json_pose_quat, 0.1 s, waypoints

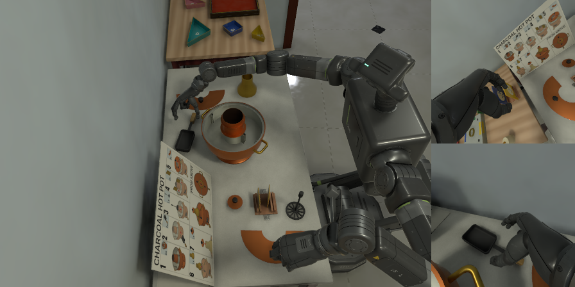R 719 -273 810, 2 50 -87, 99 -10 -4, 82, tips 15 -1 124, 24 96 126, 6 96 125, -10 40 66, -21 39 60. L 401 423 1077, 0 0 -100, -100 0 0, 36, tips 15 -21 124, 24 -72 126, 6 -72 125, -10 -40 65, -21 -39 59. Base. Camera 547 658 1932, 3 -57 -82, -100 3 -6
{"right": {"position": [0.719, -0.273, 0.810], "rotation": [0.186, -0.719, -0.645, -0.179], "gripper": 0.082, "thumb": [0.015, -0.001, 0.124], "index": [0.024, 0.096, 0.126], "middle": [0.006, 0.096, 0.125], "ring": [-0.010, 0.040, 0.066], "little": [-0.021, 0.039, 0.060]}, "left": {"position": [0.401, 0.423, 1.077], "rotation": [0.001, 0.707, -0.707, 0.000], "gripper": 0.036, "thumb": [0.015, -0.021, 0.124], "index": [0.024, -0.072, 0.126], "middle": [0.006, -0.072, 0.125], "ring": [-0.010, -0.040, 0.065], "little": [-0.021, -0.039, 0.059]}, "base": [0.000, 0.000, 0.000]}

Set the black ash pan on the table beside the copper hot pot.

{"right": {"position": [0.728, -0.240, 0.783], "rotation": [0.198, -0.742, -0.603, -0.214], "gripper": 0.083, "index": [0.024, 0.095, 0.125]}, "left": {"index": [0.024, -0.071, 0.126], "middle": [0.006, -0.073, 0.125], "little": [-0.021, -0.039, 0.058]}, "base": [0.000, 0.001, 0.000]}
